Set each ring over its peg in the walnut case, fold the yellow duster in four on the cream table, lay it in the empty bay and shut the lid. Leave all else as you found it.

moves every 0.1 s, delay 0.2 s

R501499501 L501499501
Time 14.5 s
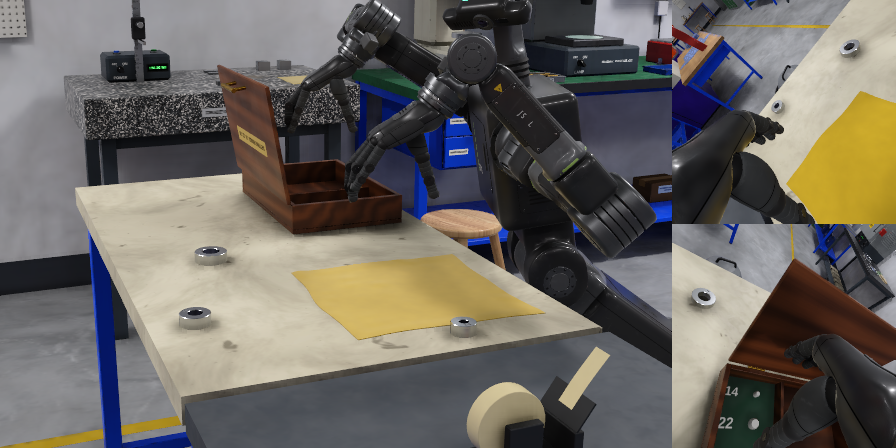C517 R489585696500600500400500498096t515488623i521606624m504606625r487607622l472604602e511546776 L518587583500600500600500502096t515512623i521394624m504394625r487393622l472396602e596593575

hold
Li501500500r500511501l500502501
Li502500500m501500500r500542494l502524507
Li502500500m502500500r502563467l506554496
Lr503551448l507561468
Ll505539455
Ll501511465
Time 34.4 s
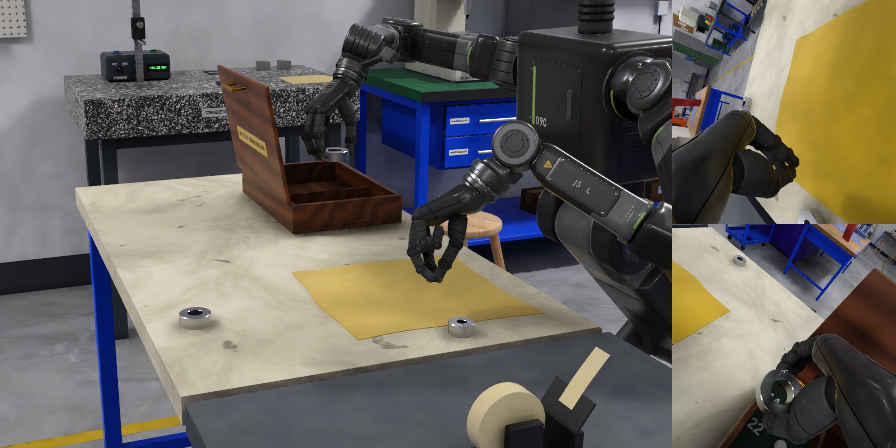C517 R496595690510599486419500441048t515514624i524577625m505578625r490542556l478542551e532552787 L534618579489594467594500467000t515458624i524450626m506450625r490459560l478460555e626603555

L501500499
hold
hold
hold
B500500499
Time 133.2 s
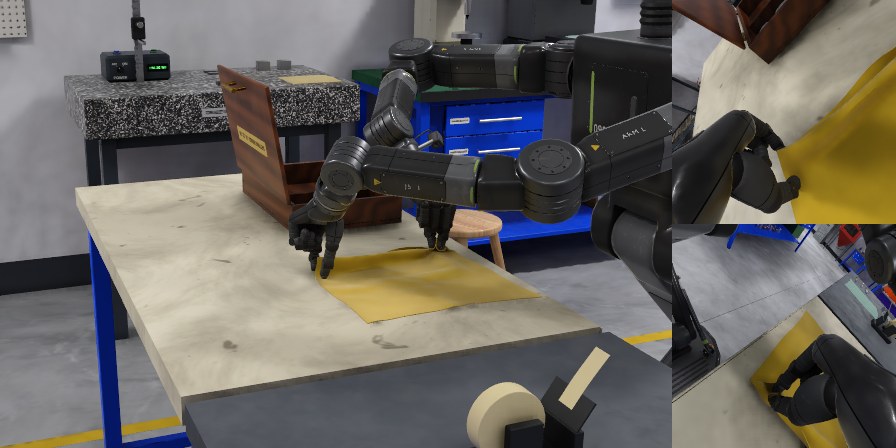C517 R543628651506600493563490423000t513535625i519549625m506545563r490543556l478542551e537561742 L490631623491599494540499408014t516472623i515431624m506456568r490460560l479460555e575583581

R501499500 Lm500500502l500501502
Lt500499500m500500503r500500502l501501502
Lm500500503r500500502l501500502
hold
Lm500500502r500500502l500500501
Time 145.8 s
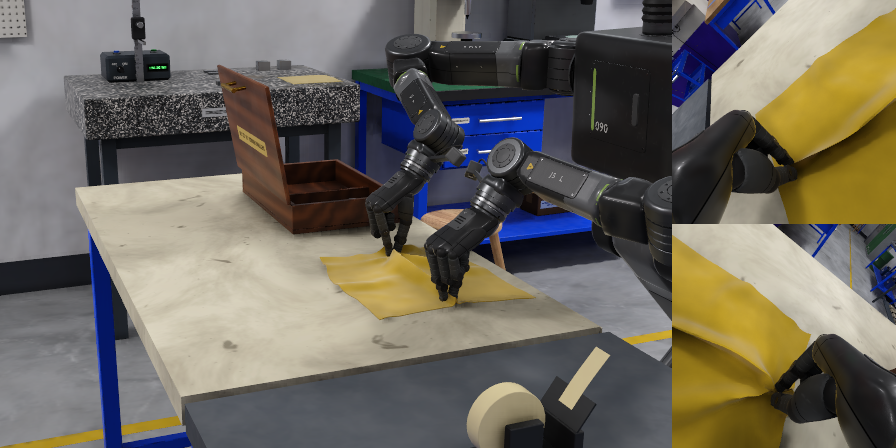C517 R522631649504600494407501464000t514538625i516552626m507545563r490543556l478542551e534559736 L541631593501600501593499536000t515460626i517447626m507455563r490457556l478458551e609585537

R500482500e501488501 L500483499
R500477500e501484502 L499477499
R499474500 L499473500
R499475499 L499474499
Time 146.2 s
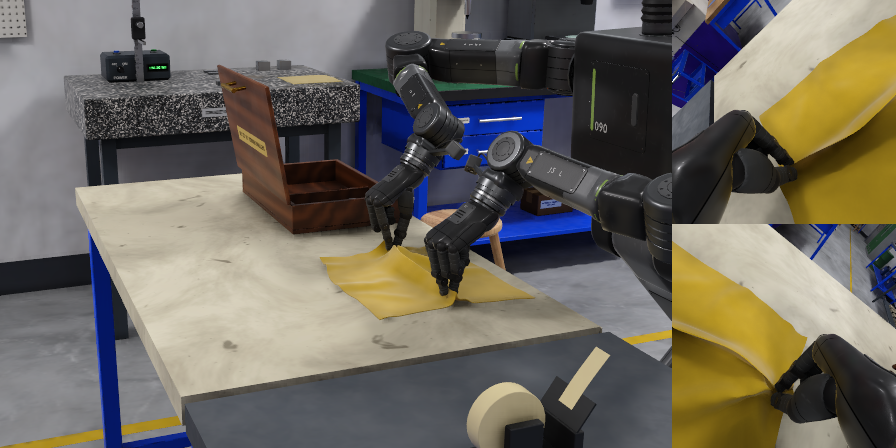C517 R521627649504600494407502464000t514538625i516552626m507545563r490543556l478542551e534557737 L541627593502600500593498537000t515460626i517447626m507455563r490457556l478458551e609584536

R499482499 L499482500
R500491499
R501497500
L501499500
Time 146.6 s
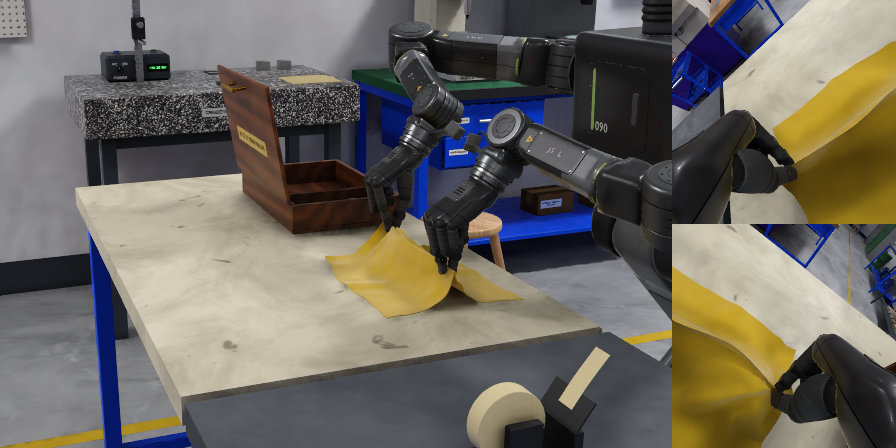C517 R521619649504600494407502464000t514538625i516552626m507545563r490543556l478542551e535552738 L540619593502600500593498537000t515460626i517447626m507455563r490457556l478458551e607580536

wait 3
R497488498 L497487498e496498498
R491476495 L492476495
R483467491 L484467491
R477465486 L478466486
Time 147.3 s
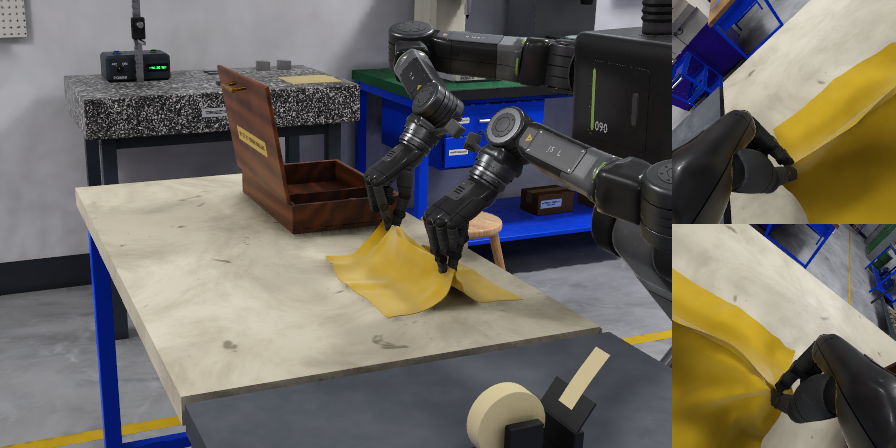C517 R521618648504600494407502464000t514538625i516552626m507545563r490543556l478542551e535551738 L540618593502600500593498537000t515460626i517447626m507455563r490457556l478458551e607579536

R471469482 L472469481
R467472479e495486480 L469472478
R465474478e495486478 L467474477
R464473477 L466474477
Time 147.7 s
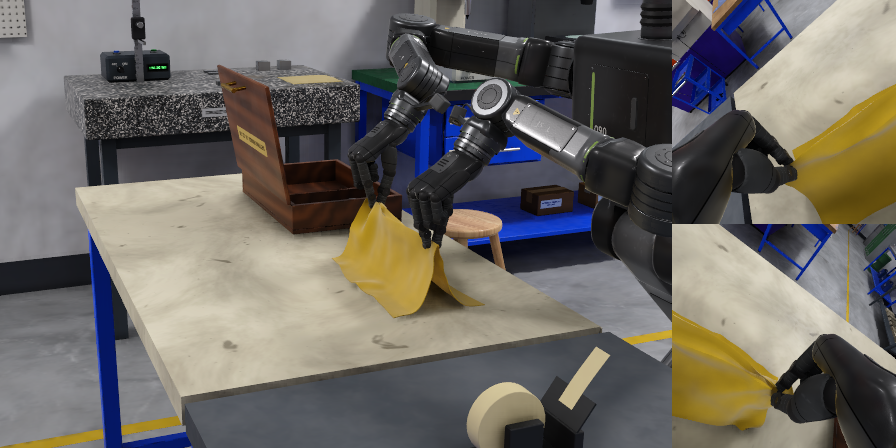C517 R512606644504600494407502464000t514538625i516552626m507545563r490543556l478542551e534546735 L532606588502600500593498536000t515460626i517447626m507455563r490457556l478458551e603574536

R464475478 L467475477e489486505
R464473478 L467473477e489482507
R468476480 L469475479
R473479482 L474480482
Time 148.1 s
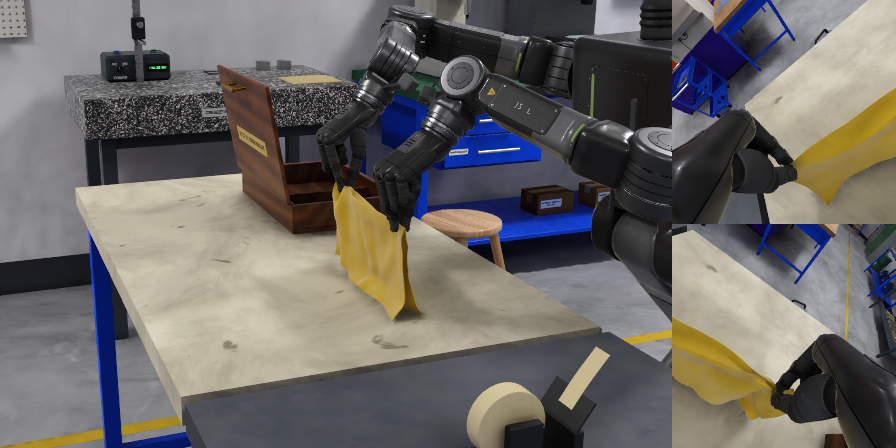C517 R498597635505600494407502464000t514538625i516552626m507545563r490543556l478542551e532542725 L519597579502600501593498536000t515460626i517447626m507455563r490457556l478458551e599568538

R483487489 L484487488
L494493495
R500498500
hold
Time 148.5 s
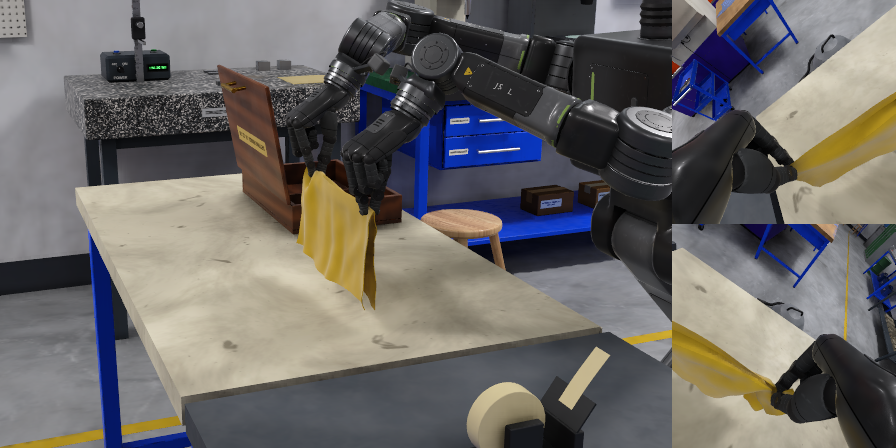C517 R487589628505600494407502464000t514538625i516552626m507545563r490543556l478542551e531540717 L508589572502600501593498536000t515460626i517447626m507455563r490457556l478458551e596563541

hold
hold
hold
R500500501 L500500500
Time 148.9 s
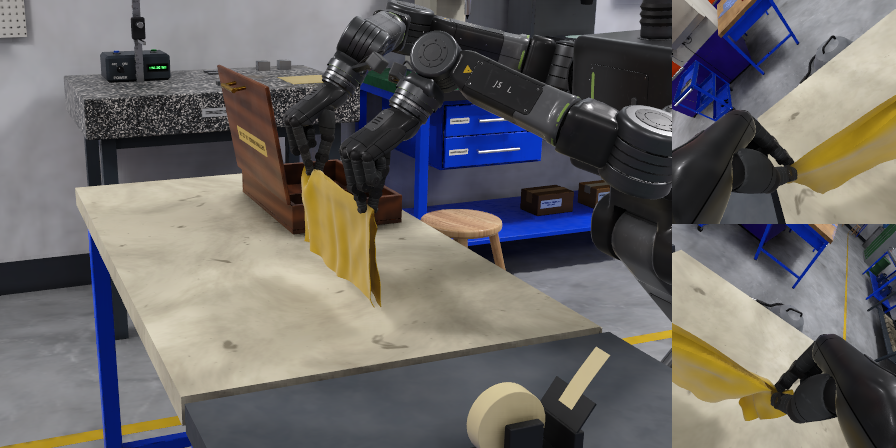C517 R487589628504600494407502464000t514538625i516552626m507545563r490543556l478542551e531540716 L508589572502600500593498536000t515460626i517447626m507455563r490457556l478458551e596563541

hold
hold
hold
hold
